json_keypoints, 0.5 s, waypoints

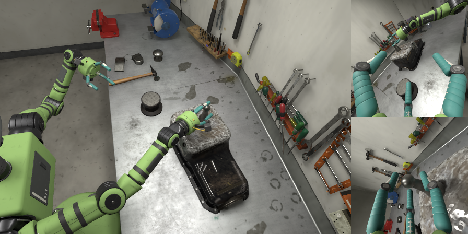R 772 162 262, 83 54 -16, 41 -77 -49, 55. L 382 386 274, 63 -78 -7, -78 -62 -7, 102. Camera 486 -376 1042, 16 55 -82, 97 -22 4
{"right": {"points": [673.2, 97.2, 281.1, 757.3, 190.7, 280.5, 787.6, 133.4, 243.6]}, "left": {"points": [306.7, 479.0, 282.5, 334.3, 347.9, 269.9, 429.4, 423.9, 278.4]}}

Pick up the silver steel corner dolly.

{"right": {"points": [679.9, 100.0, 280.8, 764.1, 193.2, 280.2, 794.3, 135.9, 243.3]}, "left": {"points": [306.7, 479.3, 282.2, 334.3, 348.2, 269.6, 429.4, 424.1, 278.0]}}
